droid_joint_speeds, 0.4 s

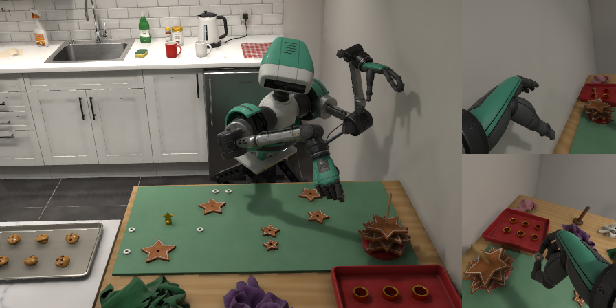R joints 131 56 -96 71 74 -76 73, 680 -416 216, 33 27 -91, 63 -78 0, 8, tips 17 30 107, 18 62 108, 6 44 68, -10 42 60, -22 40 54. L joints 95 -9 -16 102 10 -108 37, 546 4 390, 51 -38 -77, -84 -6 -53, 96, tips 15 12 123, 21 -106 124, 4 -106 125, -12 -107 122, -28 -104 102. Torso joints 166. Base. Camera 1372 -1542 1093, -63 60 -49, 70 71 -3

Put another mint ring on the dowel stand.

[-0.17, -0.84, 0.13, -0.97, 0.07, 0.14, -0.27, 1.00, 0.002, 0.005, -0.003, 0.000, 0.000, 0.000, 0.000, 0.000, 0.000, 0.000, 0.000, -0.003, 0.000, 0.000, 0.000, 0.00, 0.00, 0.00, 0.00, 0.00, 0.00, 0.00, 0.00, 0.000, 0.000, 0.000, 0.000, 0.000, 0.000, 0.000, 0.000, 0.000, 0.000, 0.000, 0.000, 0.000, 0.000, 0.000, 0.000, 0.000, 0.000, 0.000]
